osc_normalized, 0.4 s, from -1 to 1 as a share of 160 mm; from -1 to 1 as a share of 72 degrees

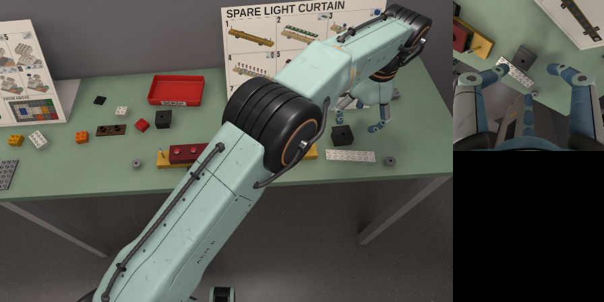R 433 -499 103, 0 1 -100, 12 -99 -1, 72, tips 0 -44 147, 38 22 147, -38 22 147. Base. Camera -29 -196 722, 53 5 -85, -3 -100 -7

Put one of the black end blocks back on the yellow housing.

[0.003, -0.053, -0.254, -0.001, -0.001, -0.032, -0.01, 0.000, 0.000, 0.000, 0.000, 0.000, 0.000, 0.000, 0.000, 0.000, 0.000, 0.000, 0.000]
